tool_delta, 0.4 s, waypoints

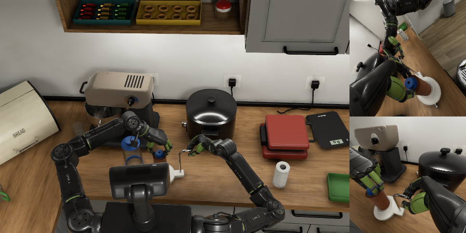R 5 1463 1126, -64 76 -3, -5 0 100, 10, tips 15 34 124, 23 59 126, 6 59 125, -10 40 66, -21 39 60. L -132 1455 1119, 0 100 0, -100 0 0, 38, tips 15 -21 124, 24 -73 126, 6 -74 125, -10 -40 66, -21 -40 59. Camera 1637, -3 74 67, 100 4 0

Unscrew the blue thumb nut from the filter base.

R499500500500500500500t500500500i500501500m500499500r500500500l500500500 L500499501500500561499t500500500i500500500m500500500r500500499l500500500
